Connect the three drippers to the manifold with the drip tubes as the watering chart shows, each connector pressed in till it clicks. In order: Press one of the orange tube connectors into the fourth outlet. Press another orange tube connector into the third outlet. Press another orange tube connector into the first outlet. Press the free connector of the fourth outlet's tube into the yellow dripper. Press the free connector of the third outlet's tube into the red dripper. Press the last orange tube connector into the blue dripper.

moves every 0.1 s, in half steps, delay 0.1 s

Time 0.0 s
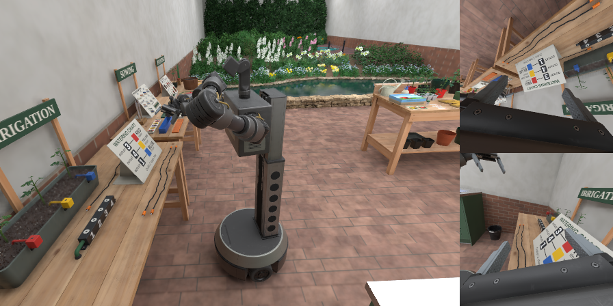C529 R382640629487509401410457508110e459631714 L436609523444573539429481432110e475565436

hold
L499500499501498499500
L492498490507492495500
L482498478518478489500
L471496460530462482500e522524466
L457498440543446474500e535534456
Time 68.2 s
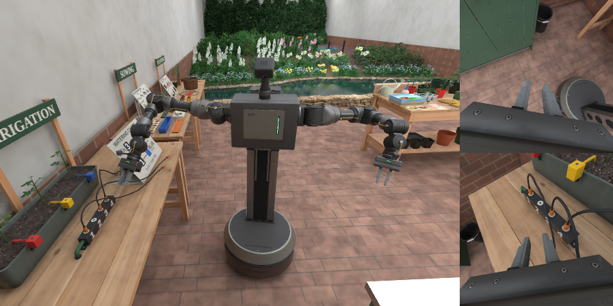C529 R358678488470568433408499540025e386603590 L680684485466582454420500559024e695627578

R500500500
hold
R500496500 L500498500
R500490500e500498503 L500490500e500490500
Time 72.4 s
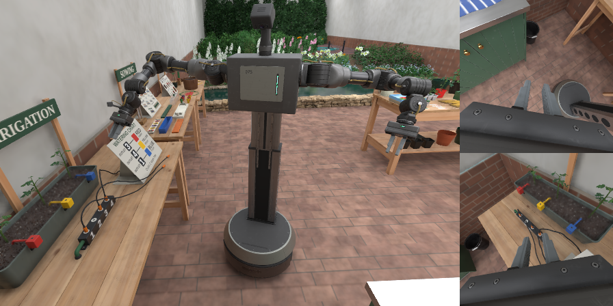C529 R346624519460568439416499553025e391550616 L664631465459582460430500571024e693573554

B500500425
B500500423
B500500423
B500500426
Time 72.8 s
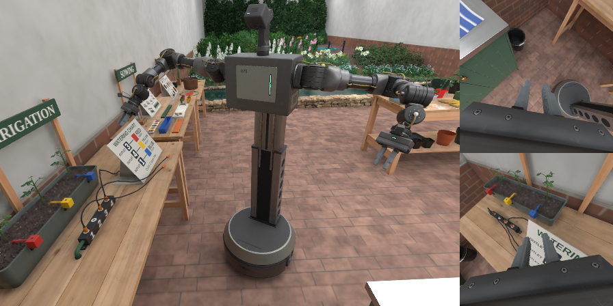C529 R339624564447568450430499571025e404550649 L637631440451582470448500585024e685573521

B500500431
B500500438
B500500448
R501498499 B500500456
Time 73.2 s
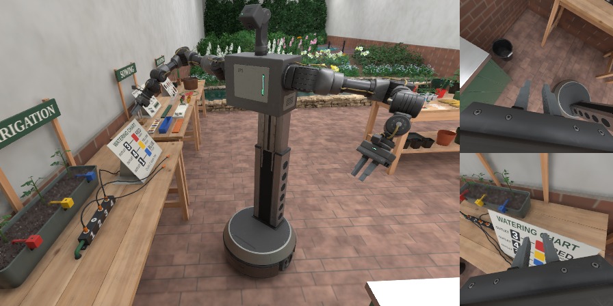C529 R341624607438568461446499584025e422550676 L607631424446582481466500594024e671573493

R500498497 L501500501 B500500468
B500500481
R498500496 L503500500
R498500496500498500500 L503500500 B506500499
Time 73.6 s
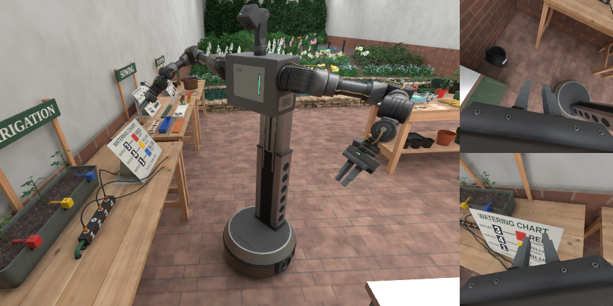C529 R345624627434568468455499589025e433550688 L592631419445582486476500597024e662573481

L503500500 B515500500
B526500500
B536500501
B545500501
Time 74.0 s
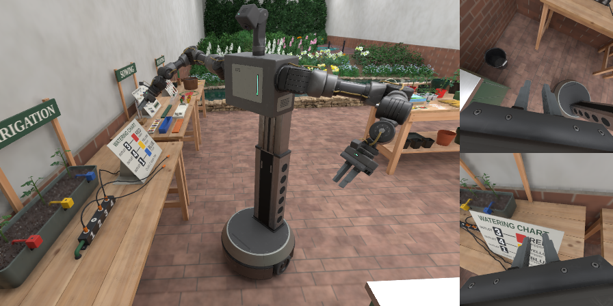C529 R342623625434568467455499589025e429550684 L588630416444582486476500597024e657573477

B552500501
B558500501
B563500500
B566500500
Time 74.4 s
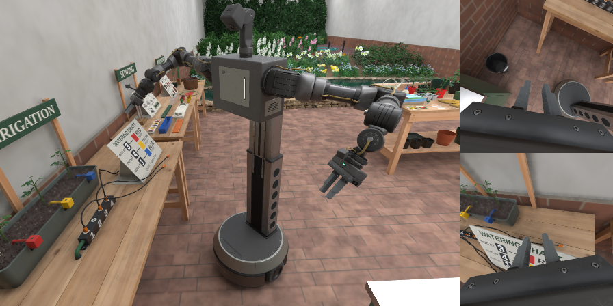C529 R324624609435568467455499589025e412550670 L571631401444582486476500597024e641573462

B568500500
B568500500
R500500500 B566500500
B562500500
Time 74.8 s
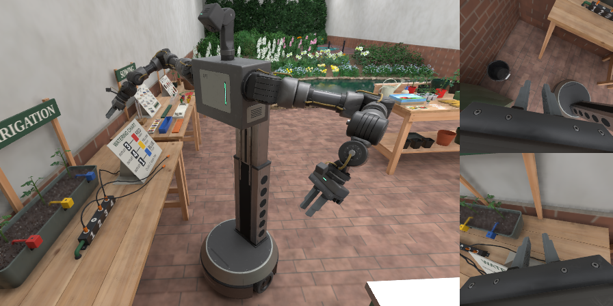C529 R302624590435568468455499589025e390550651 L549631381445582486476500597024e619573443

B557500500
B550500500
B543500500
B533500500
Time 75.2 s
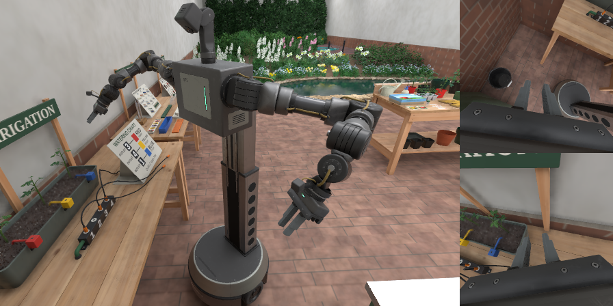C529 R283624573435569468455499589025e372550634 L530631365445582486476500597024e600573427

B523500500
B513500500
hold
hold
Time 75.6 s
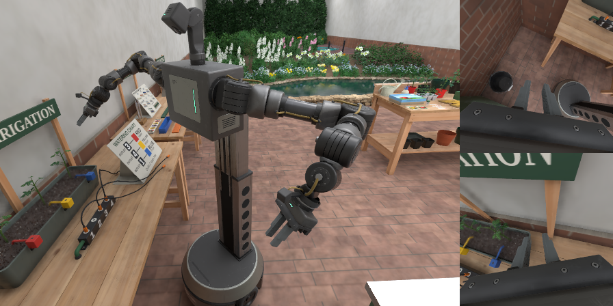C529 R275624566435569468455499589025e363550627 L521631357445582487476500597024e592573420

hold
hold
hold
R500504500507496495500
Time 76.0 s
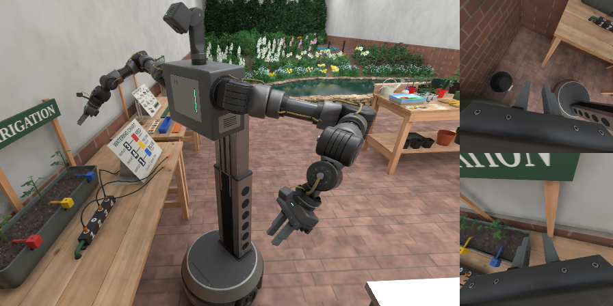C529 R276624567435568467455499589025e363550627 L522631358444582486476500597024e592573420

R504506504512492492500
R509512511521486486500
R512520519527482482500
R517530529530482479500
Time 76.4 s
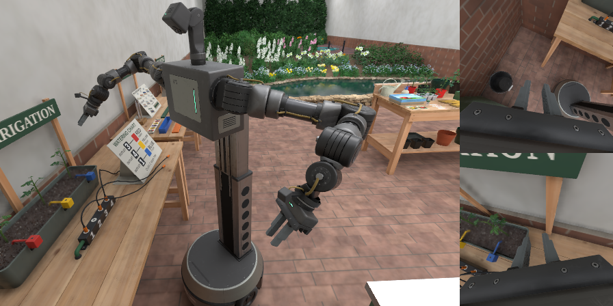C529 R276625567440574470450494586025e362550626 L522631358445582486476500597024e592573420

R522540536530482479500
R523548543530480479500
R527552551532480480500
R531558558532480480500
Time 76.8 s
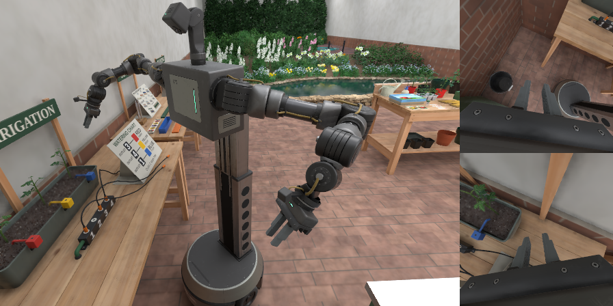C529 R280633574455587480437485576025e359553624 L522631358445582486476500597024e592573420

R534562563532480480500
R534566566530480479500
R535568569530482479500
R536572570532482480500
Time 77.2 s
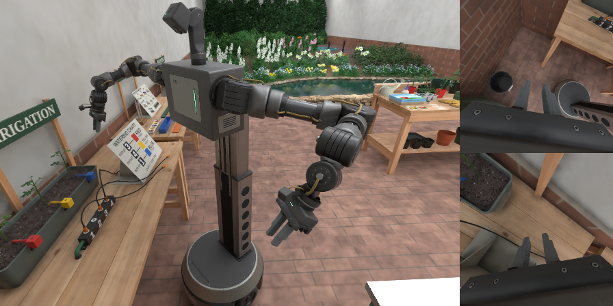C529 R287645587470595494425480563025e356556621 L522631358444582486476500597024e592573420

R537574572532480480500
R536574573532480480500
R533572571530480479500
R533572568532480480500
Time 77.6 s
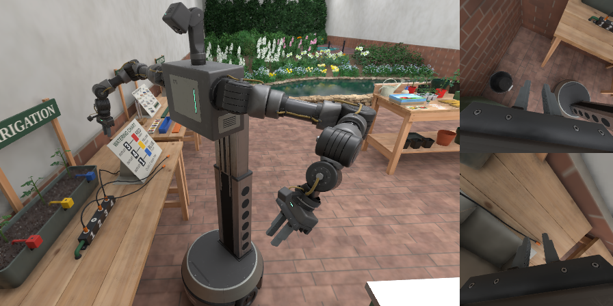C529 R294660601483598511414480547025e352562619 L522631358445582486476500597024e592573420

R532570566532482480500
R530570562532482480500
R527570560532480480500
R522566553532480480500
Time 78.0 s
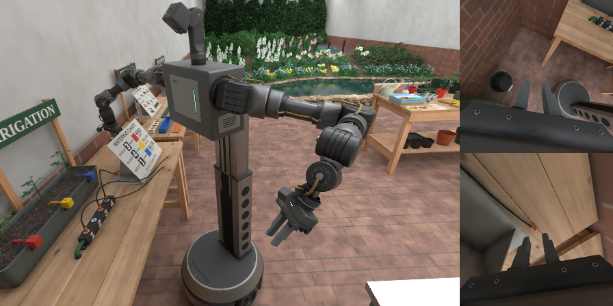C529 R301674614495595531406485531025e348572614 L522631358445582486476500597024e592573420

R519566547532480480500
R515564538532480480500
R510560531530480482500
R507546519523486486500
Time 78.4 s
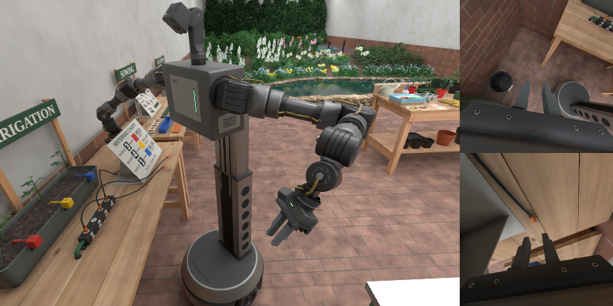C529 R305688624502587550401494515025e345586605 L522631358445582486476500597024e592573420

R502530510517490491500
R500512503
R500504500
hold
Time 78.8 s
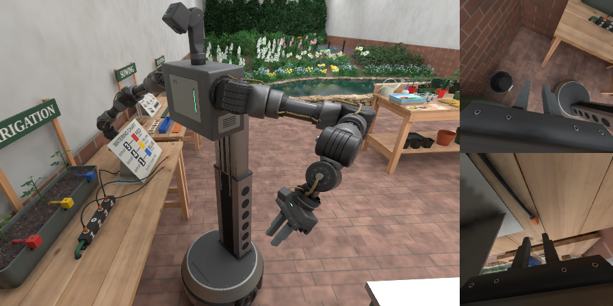C529 R306695627505580560400500507025e343596596 L522631358445582486476500597024e592573420

hold
hold
R499518507506494500500
R499536513511488499500
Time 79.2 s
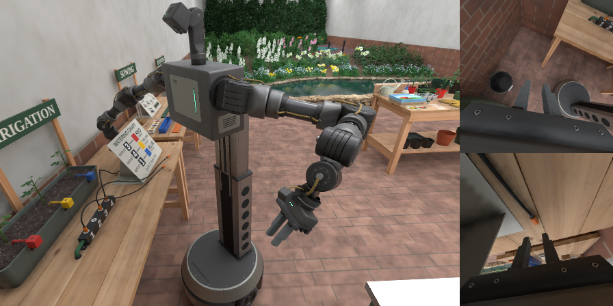C529 R305695627504580560400500507025e343596597 L522631358445582486476500597024e592573420

R499550513516486501500
R498548511516488501500
R499542504510492501500
R499532501
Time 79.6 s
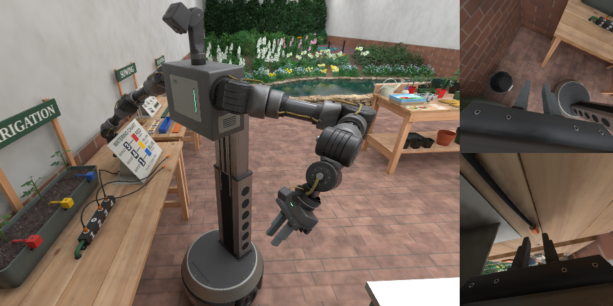C529 R305704630499573568400500498025e344604590 L522631358445582486476500597024e592573420

R500522500500498500500
R500514500
R500508500
hold
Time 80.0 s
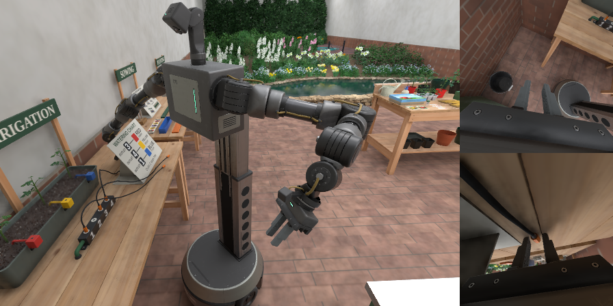C529 R305709630498573568400500497025e345610586 L522631358445582486476500597024e592573420

R500500500
hold
hold
R500500500500500500476
hold
